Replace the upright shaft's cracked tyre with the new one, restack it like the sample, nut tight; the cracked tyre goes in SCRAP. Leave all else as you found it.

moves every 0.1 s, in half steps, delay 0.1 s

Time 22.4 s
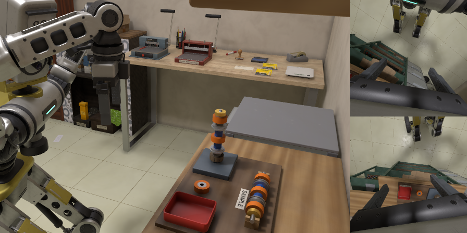C524 R464571425500600500503500600110e402542397 L441579506500600500503500600110e422539574

hold
R500496500 L500496500
R500484500e500484500 L500484500e500484500
R500468500e500466500 L500468500e500466500
R500454500e501456502 L500454500e500456500
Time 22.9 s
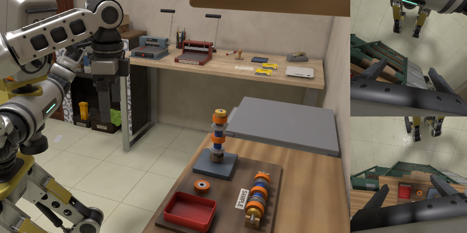C524 R464568425500600500503500600110e402539397 L441575506500600500503500600110e422536574

R500446500e500454504 L500446500e499456498
R500452500e501456502 L500452500e499458498
R500458500e500458500 L500458500e500458500
R500460500e500458500 L500460500e500458500
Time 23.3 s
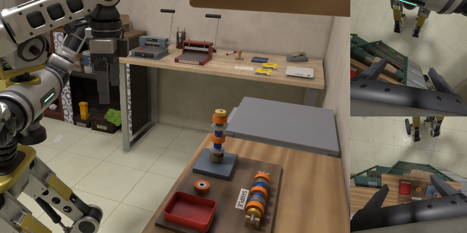C524 R464557425500600500503500600110e402529398 L441565506500600500503500600110e422526574

R500458500e500458500 L500458500e500458500
R500460500e500460500 L500460500e500458500
R500464500e499460498 L500464500e501460502
R500476500e498466494 L500476500e502464503
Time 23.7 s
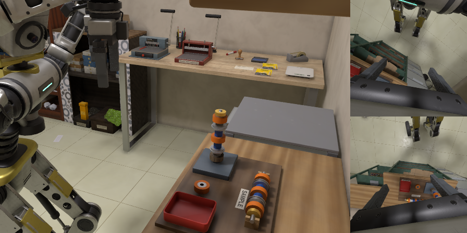C524 R464548425500600500503500600110e402520398 L441556506500600500503500600110e422517574

L500490500
hold
hold
hold
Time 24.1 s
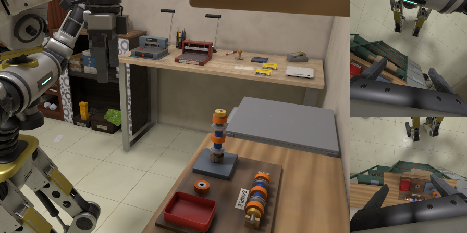C524 R464547425500600500503500600110e402518397 L441555506500600500503500600110e422515574

hold
B501500498
B510500489
B524499472
B538498455
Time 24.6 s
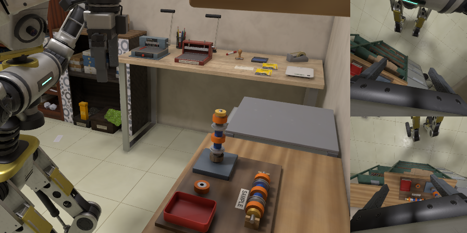C524 R464547423500600500506500600110e403518396 L443555505500600500505500600110e430515572

R505502497 B548498443
R500500497 L503500498 B553498438
R499500498 B551497440
B544498449
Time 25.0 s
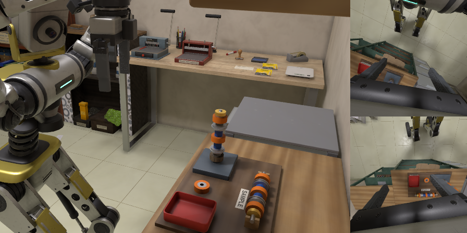C524 R472547405500600500523500597110e406518389 L465555489500600500522500597110e464515558

B532499462
B516499480
R499496504
L495498503
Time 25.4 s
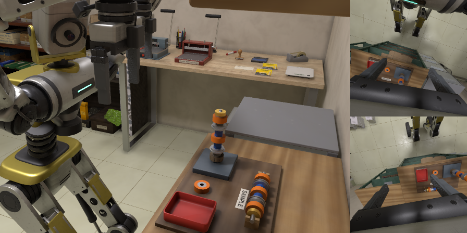C524 R475547394500600500532500595110e407518386 L476555479500600500532500595110e477515550

hold
hold
hold
hold
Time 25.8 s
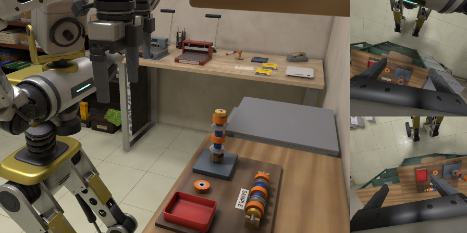C524 R474547395500600500532500595110e407518386 L475555480500600500531500595110e477515550

hold
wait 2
R498500496500504500500
R494500489500510497500
R489498482501516496500
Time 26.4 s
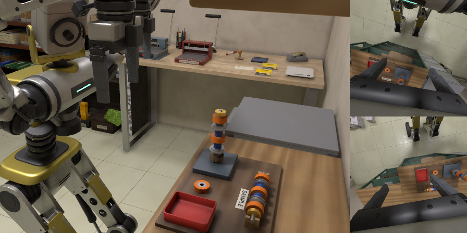C524 R474547394500600500534500594110e406518386 L475555480500600500531500595110e477515550

R483498477501524496500
R478500470502530494500
R475500465502536491500
R470502461504542493500
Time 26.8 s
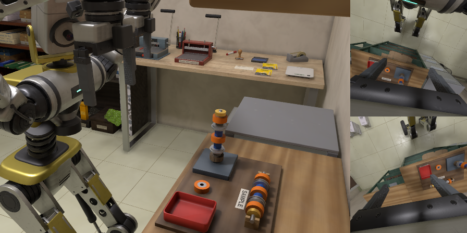C524 R470547389505600501551497586110e400520383 L475555480500600500531500595110e477515550

R469504460507546492500
R466508457508550491500
R461514456509556489500
R461520456513558490500
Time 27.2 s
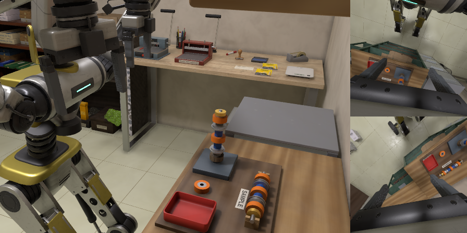C524 R463548380512599503578489562110e389525379 L475555480500600500531500595110e477515550

R464526459516560490500e445538481
R466532463519562490500
R469538468523564491500
R477546475528562492500
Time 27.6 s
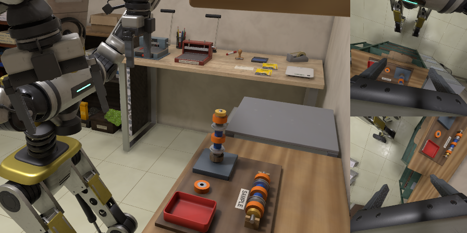C524 R455554371523597508595476518110e377536374 L475555480500600500531500595110e477515550

R486550483531560495500
R494552492532560496500
R503554500533558499500e485574474
R513556506534554500500e498578472
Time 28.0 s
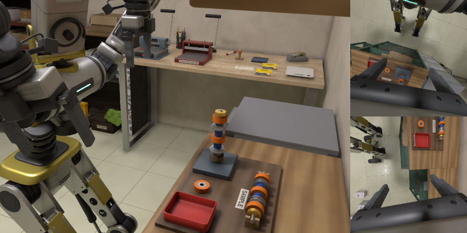C524 R452565368533593518591474468110e372551369 L475555480500600500531500595110e477515550

R525558511531552503500e509574474
R532558515529552506500e522574474
R541556520525550508500e536574473
R553548524519546509500e546568477
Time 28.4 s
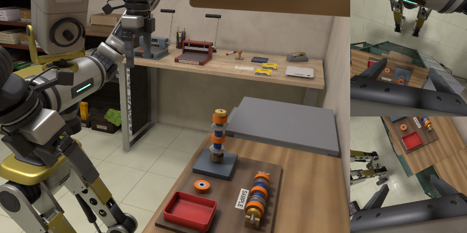C524 R458578371539589525571488431110e376568363 L475555480500600500531500595110e477515550

R559540532515544507500e558558479
R564532542512542505500e564548484 Le502498501
R569520552510538501500e570536486
R570508560508536499500e577524490
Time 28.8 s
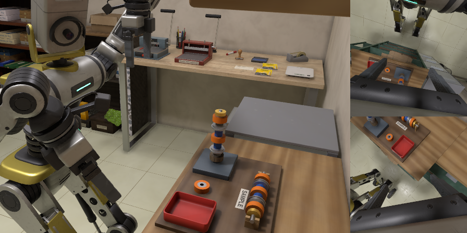C524 R471586379542588521546499411110e390578359 L475555480500600500531500595110e477515550

R566502565506534500500e579510494
R563494568502530494500e579500500
R558486571501528490500e574492503
R552482571501528490500e576484507
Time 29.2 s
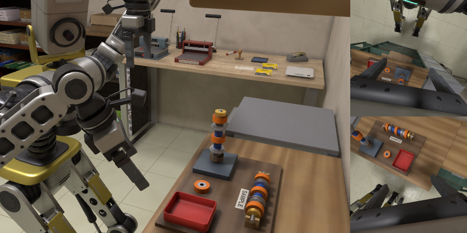C524 R486586393549586513523501403110e408579359 L475555480500600500531500595110e477515550

R545480570500526487500e570478510
R539478568499522486500e565472514 Le501502498
R533476566499520483500e558470516
R527476563499518483500e551462517
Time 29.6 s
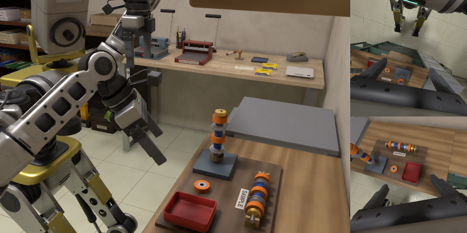C524 R495581408558581502505499400110e423573362 L475555480500600500531500595110e477515550

R521476558500516482500e542462518
R517476551500512482500e537466519
R513480546500510484500e532470517
R510484540500508484500e527470518
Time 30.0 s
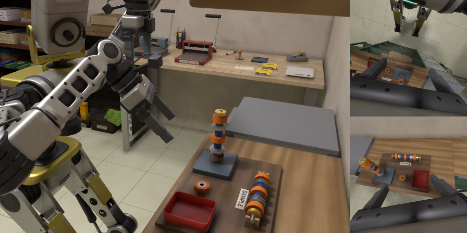C524 R500576421569572495494499400110e432565366 L475555480500600500531500595110e477515550

R507486535500506487500e521474515
R505488528501506490500e518478513
R504490520501504493500e512482510
R502494513500502494500e508488507
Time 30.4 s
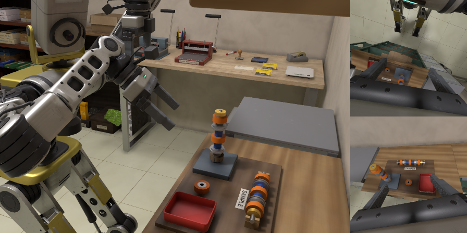C524 R501574428574566491489500401110e436560369 L475555480500600500531500595110e477515550

R501496508e505494504
R499500504501500498500
hold
hold
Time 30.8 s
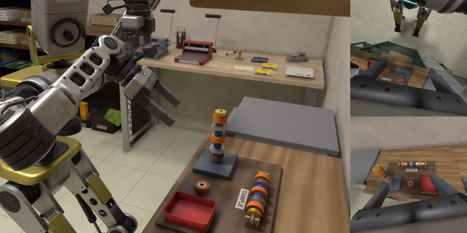C524 R502573429576564491488500401110e436560370 L475555480500600500531500595110e477515550

hold
R503504503500500500460 L510504498500500500460
R503506505500500500460 L521508494500502500460
R505512510500500500460 L538512490500502500460
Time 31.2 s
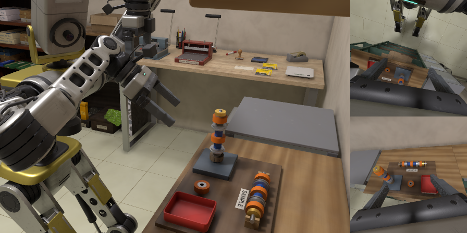C524 R502573430576564491488500401084e437560370 L477555479500600500532500595077e478516550

R504518514500500500484 L554518483500502500480e519510484
R506526521 L575524477500502500500e525514477
R509532526 L589528474500504500500e533522471
R512538532 L596532472500504500500e536528465
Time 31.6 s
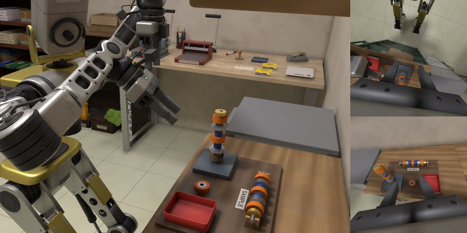C524 R503578433576564491488500401054e441561372 L490559475500600500533500594050e484519545

R511542536 L599534471500504500500e534530461
R513544537 L597534470500504497500e532530456
R513544537 L597532470500504497500e530532452
R511540533 L596532472e527534450
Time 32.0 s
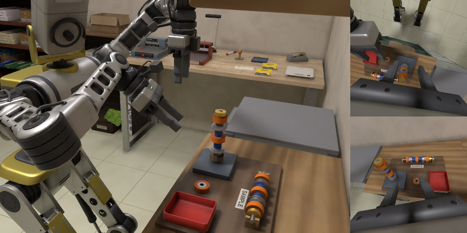C524 R506587441576564491488500401054e449564377 L511567469500600500536500593050e491526535

R508534528 L594530473498504499500e524536444
R507526522 L581526477
R506520518 L564520481500502500500
R502514513 L543514487500502500500
